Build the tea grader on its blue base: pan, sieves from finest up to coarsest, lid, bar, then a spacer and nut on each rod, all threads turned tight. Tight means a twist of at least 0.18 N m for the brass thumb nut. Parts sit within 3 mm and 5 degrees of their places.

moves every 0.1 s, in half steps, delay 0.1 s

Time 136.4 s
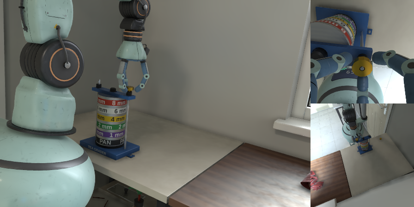C514 R481546489501600500568500427035t500475646i522512646m478513646e433430440

R500500500498394499500
R500500500498398499500m499500500
R499500502499398502500
R500500500499396502500
R502500501498396499500
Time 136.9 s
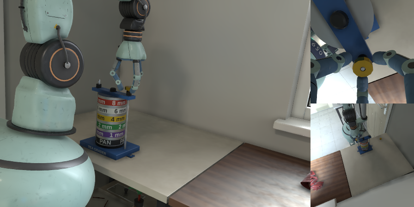C514 R481546489500600500597500525036t500474646i522513646m477513646e433430440

R500500500498396499500
R500500500500396500500
R500500500500396500500
R500500500500396500500
R500500500498394499500
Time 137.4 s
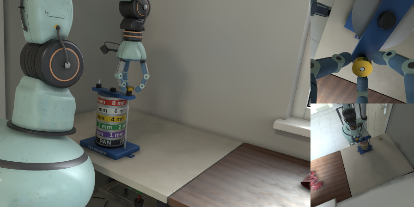C514 R481546489500600500542500591036t500474646i522513646m477513646e433430440

R500500500498396499500
R500500500498396499500
R500500500500396500500
R500500500499396502500
R500500500498398499500
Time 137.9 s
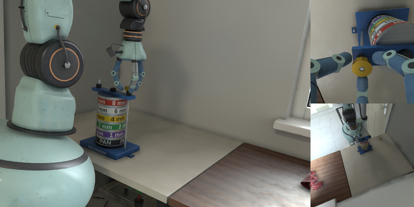C514 R481546489500600500448500586036t500474646i522513646m477513646e433430440

R500500500498396499500
R500500500498394499500
R500500500500396500500
R500500500500396500500
R500500500498396499500
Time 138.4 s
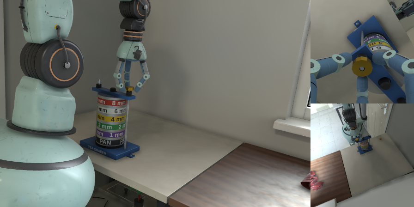C514 R481546489500600500400500505036t500474646i522513646m477513646e433430440

R500500500498396499500
R500500500500404500500
R500500500500440500500
hold
R500500500500496500500
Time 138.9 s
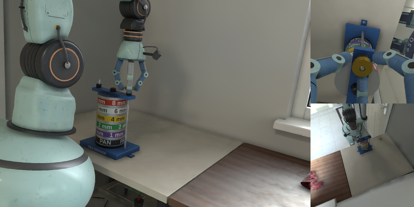C514 R481546490500600500418500442036t500474646i522513646m477513646e433430440

hold
hold
R500500500500504500500t500504500i496498500m504498500
R500500500500506500500
R500500500500508500500i496498500m504498500
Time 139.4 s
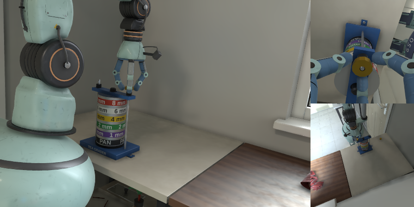C514 R481546490500600500417500444030t500477646i520511647m479512646e433430440

R500500500500514500500t500504500i496498500m504498500
R500500500500548500500i496498500m504498500
R500500500500584500500t500499500i499500500m501499500
R500500500500602500500t500503498i494497497m505496497
R500500500502604501500t500509496i488493493m511493494
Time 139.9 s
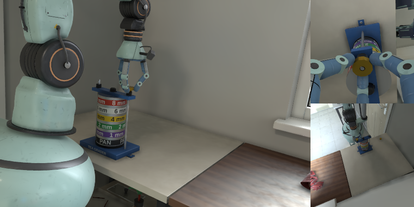C514 R481546490500600499400500495026t500479646i518510647m482511647e433430440

R500500500502604501500t500513495i483491491m515490492
R501500498500604500500t500512495m515491492
R500500500500604500500
R500500500500606500500
R500500500502606501500
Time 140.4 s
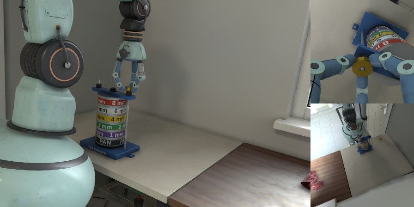C514 R481546489500600500439500580023t500481646i517510646m483510646e433430440

R500500500502606501500
R498498499500604500500
R500498500500604500500
R500500500502604501500
R500500500502604501500
